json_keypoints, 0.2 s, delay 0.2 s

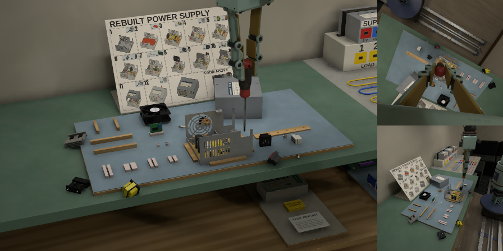R 710 543 262, 0 -2 -100, 9 100 -2, 30. Base. Camera -223 1558 816, 67 -59 -46, -67 -74 -3
{"arm": {"points": [710.3, 545.8, 382.4, 707.9, 517.9, 263.0, 712.7, 568.1, 261.8]}, "base": [0.0, 0.0, 0.000]}

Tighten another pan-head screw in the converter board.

{"arm": {"points": [705.1, 538.0, 351.0, 709.2, 514.8, 231.5, 700.1, 554.9, 230.5]}, "base": [0.1, 0.1, 0.000]}
